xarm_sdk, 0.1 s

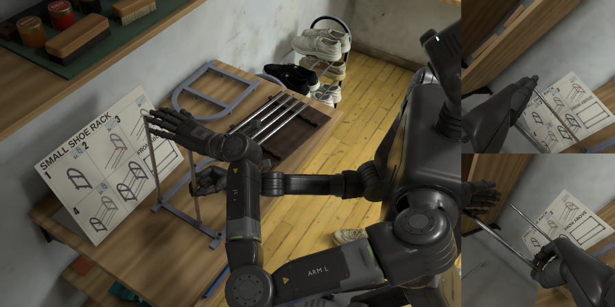R 539 46 183, 52 85 1, 84 -52 12, 6, tips 15 36 124, 22 58 125, 4 57 125, -13 55 121, -27 55 109. L 578 23 332, 54 -16 -83, -80 23 -56, 30, tips 55 -104 75, 27 -144 96, 5 -154 102, -18 -145 98, -39 -120 89. Base. Camera 195 765 1170, 22 -65 -73, -95 -32 0
right.set_servo_cartesian([539.4, 45.6, 183.3, 85.2, -82.9, 153.2])
right.set_gripper_position(56)
right.move_thumb(15.2, 36.4, 124.5)
right.move_index(21.7, 58.4, 125.4)
right.move_middle(4.4, 57.2, 125.0)
right.move_ring(-13.4, 55.1, 120.7)
right.move_little(-27.1, 55.1, 109.1)
left.set_servo_cartesian([578.4, 23.3, 332.1, -145.9, -0.3, -106.5])
left.set_gripper_position(264)
left.move_thumb(55.4, -103.8, 74.7)
left.move_index(26.6, -143.6, 96.4)
left.move_middle(4.8, -153.6, 101.9)
left.move_ring(-17.7, -144.8, 97.7)
left.move_little(-39.3, -120.2, 88.7)
base.move(0.0, 0.0, 0.0)

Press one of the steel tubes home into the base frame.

right.set_servo_cartesian([536.4, 40.0, 181.3, 73.8, -82.6, 164.5])
right.set_gripper_position(0)
right.move_thumb(14.9, 50.8, 119.4)
right.move_index(20.8, 48.6, 121.8)
right.move_middle(3.9, 54.6, 123.6)
right.move_ring(-12.8, 51.9, 119.4)
left.set_servo_cartesian([578.6, 23.5, 332.6, -145.9, -0.2, -106.5])
left.set_gripper_position(267)
left.move_thumb(55.5, -103.7, 74.7)
left.move_middle(4.8, -152.7, 102.6)
left.move_little(-39.8, -122.5, 85.5)
